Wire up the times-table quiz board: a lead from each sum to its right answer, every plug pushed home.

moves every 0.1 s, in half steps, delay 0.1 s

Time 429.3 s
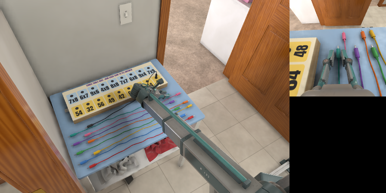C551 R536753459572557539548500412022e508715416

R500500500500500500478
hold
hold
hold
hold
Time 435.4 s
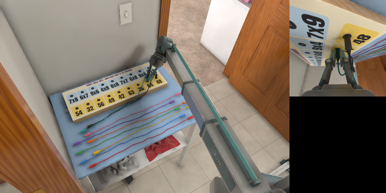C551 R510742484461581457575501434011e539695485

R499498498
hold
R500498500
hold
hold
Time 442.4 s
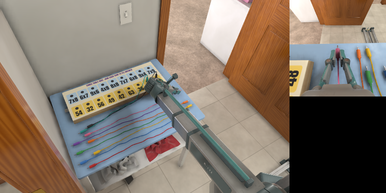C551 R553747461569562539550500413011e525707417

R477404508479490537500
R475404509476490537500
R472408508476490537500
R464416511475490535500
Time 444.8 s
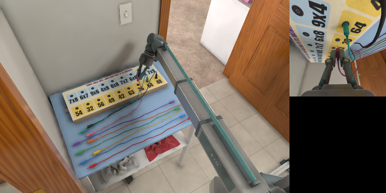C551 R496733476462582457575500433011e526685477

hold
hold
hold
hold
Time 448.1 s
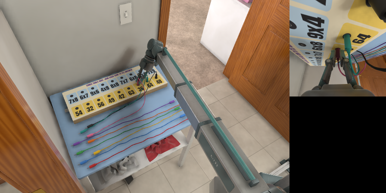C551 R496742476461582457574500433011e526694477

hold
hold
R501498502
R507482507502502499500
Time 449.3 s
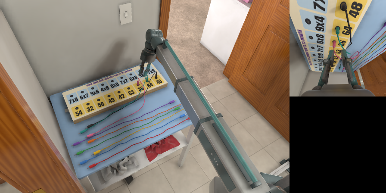C551 R502723475479596480570500428021e524672465

R535474459529510467500
R541486453529510467500
R544494450529510467500
R546498449529510467500
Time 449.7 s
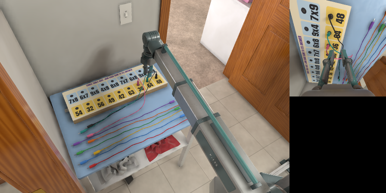C551 R509719468498600498565500424021e520664449

R546500449528508466500
R544506450528510466500
R541514453525510465500
R540526455525510465500
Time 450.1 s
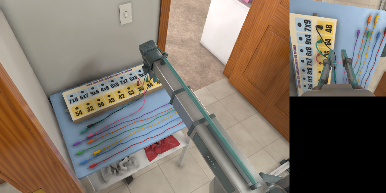C551 R517719459519597515560500420021e518666431

R537534457525510465500
R535540459525510465500
R534542460524508463500
R534544460524510463500
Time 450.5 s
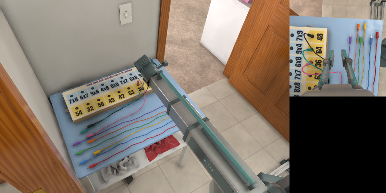C551 R523724452537589525556500417021e514674416

R534544460524510463500
R531546463521510463500
R526550467521508463500
R521554473519508467500
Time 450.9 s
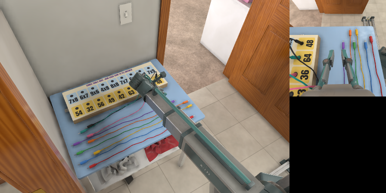C551 R529732445558574534551500414021e510689405

R515556479518508472500
R512552485510506482500
R510546489
R506530494
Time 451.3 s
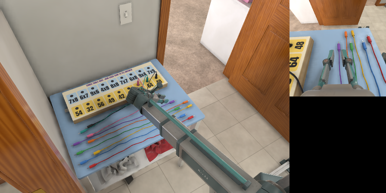C551 R532743441572558538547500412021e506704399

R503514498500500500500
hold
hold
hold
R514508508
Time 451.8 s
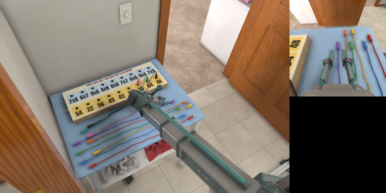C551 R533745440572557538547500412021e506708399

R531516516
R546526523
R549530525500498500500
R540528522
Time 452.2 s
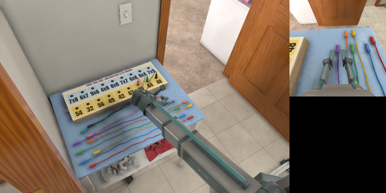C551 R538748443572557538547500412021e510710401

R526524514
R512518507
R504514502
hold
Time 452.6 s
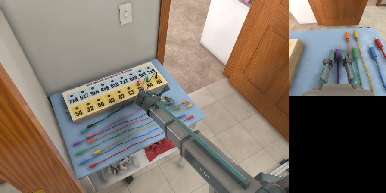C551 R542752446572557539547500412021e515714403

R500504500
hold
R500502500500500500490
R500502500500500500490
R500502500500500500490
hold
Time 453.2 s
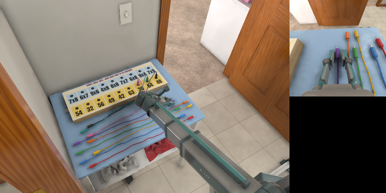C551 R543753446572557539547500412021e515715403

R500502500500500500483
hold
hold
hold
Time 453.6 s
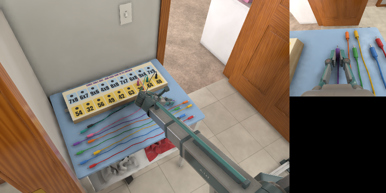C551 R543753445572557539547500412012e515715403

hold
hold
R498480501498500504500
R497456502495498508500
R492428505490496518500
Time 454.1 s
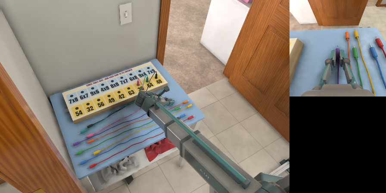C551 R543753445572557539547500412012e515714403

R485412507484492527500
R478404510479490535500
R474400512479490537500
R470402512477490538500
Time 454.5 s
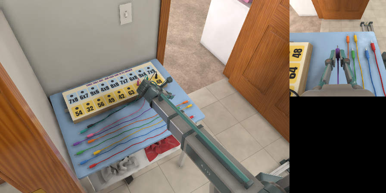C551 R540738447561570536551500414012e518696405

R466406514476490537500
R457416518476490537500
R446426520475490535500
R433440526475490535500
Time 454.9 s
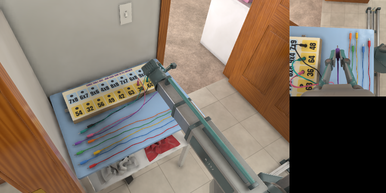C551 R534722449541587528556500417012e523674411

R423450528473490536500
R415460530473490536500
R412466533472490534500
R409476532472490534500
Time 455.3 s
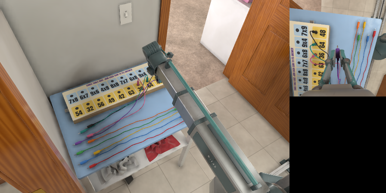C551 R521712454520597515561500421012e521660423

R407486533472492534500
R406496534470492535500
R406502534469490534500
R406508534469490534500
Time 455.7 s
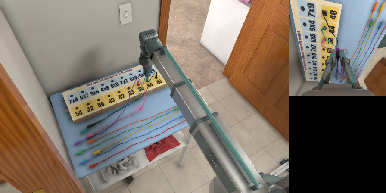C551 R505709460499600498565500424012e517656438

R408512530471490533500
R418528528471490533500
R432546524468490532500
R452572518467492530500
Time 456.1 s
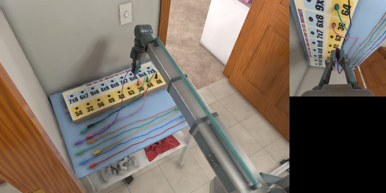C551 R489711465480596480570500429012e511659454

R471588514469492529500
R485596507476494525500
R495592503483494518500
R498576501
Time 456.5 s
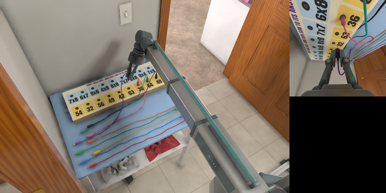C551 R482723468466587463573500432012e512677467

R500556500495498503500
R502532499
hold
hold
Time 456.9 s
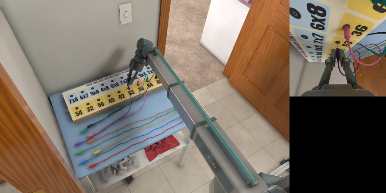C551 R482736468462582457575500434012e513689470

hold
hold
hold
hold
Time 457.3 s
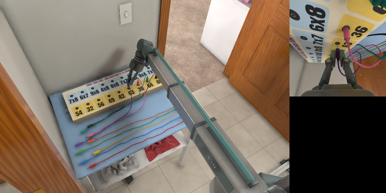C551 R482737468462582457575500434012e513689470

hold
hold
hold
hold
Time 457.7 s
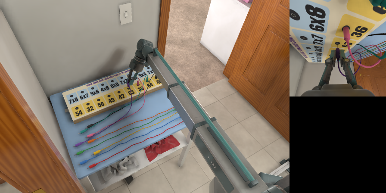C551 R482737468462582457575500434012e513689470

hold
R501506502
R501512502
R501516502
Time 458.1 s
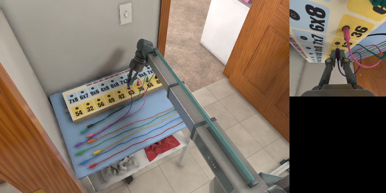C551 R482737468462582457575500434012e513689470

R501516502
R500518500
R500522500
R498528501
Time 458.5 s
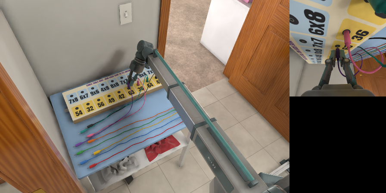C551 R482739468462582457575500434012e514692470

R498530501
R498530501
R498532501
R497528499
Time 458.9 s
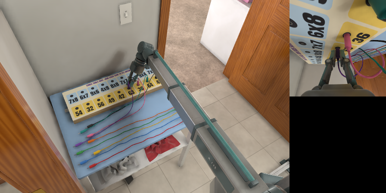C551 R482741468461581456575500434012e514694471

hold
R499514498
R500504500
R500500500
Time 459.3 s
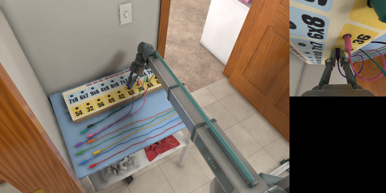C551 R482742468461581456575500434012e514695471

R499498498
hold
hold
R500498500
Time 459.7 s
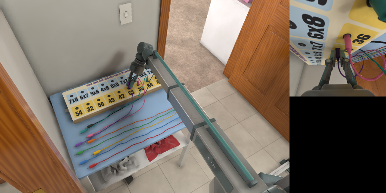C551 R482742468462582457575500434012e514694470

R500498500500500500510
hold
hold
hold
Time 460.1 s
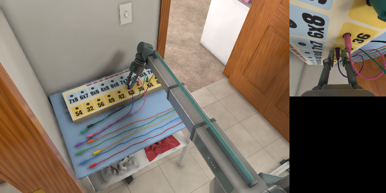C551 R482742468462582457575500434022e513694470

R501498502
R507482507502502499500
R514462515505502497500
R525440513512504490500
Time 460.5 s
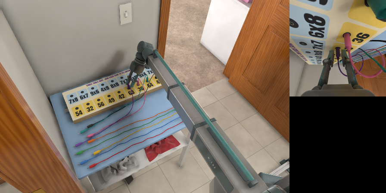C551 R482741469462582457575500433022e514693470

R534426505522506479500
R541422493528510473500
R544424484531510471500
R551436479531510471500
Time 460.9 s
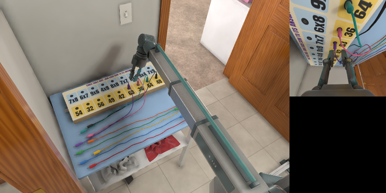C551 R489727470471591470572500430022e515678465

R557450473530510469500
R564468471529510467500
R572482468529510467500
R577492465529510467500
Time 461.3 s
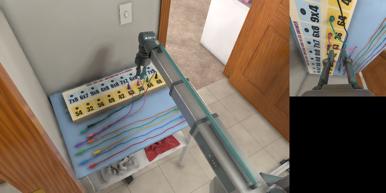C551 R497719466486598487568500426022e516666451

R581498463529510467500
R581498463528510466500
R579500464528510466500
R577506465527510464500
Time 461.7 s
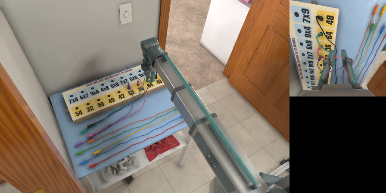C551 R513718458508599506562500422022e519664434

R576514466527510464500
R574524467525510465500
R572532468525510465500
R569538468524510463500
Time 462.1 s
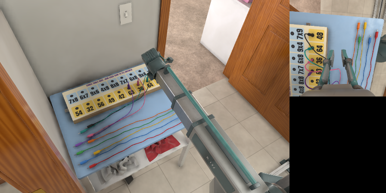C551 R527721452530593521557500418022e521669420

R568540469524510463500
R568542469524510463500
R568544469523510462500
R564546471523510462500
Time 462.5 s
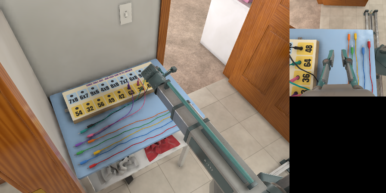C551 R537727447548582530553500415022e522681409

R558552472521510463500
R547558477519510467500
R536560482515508471500
R527556487510506482500
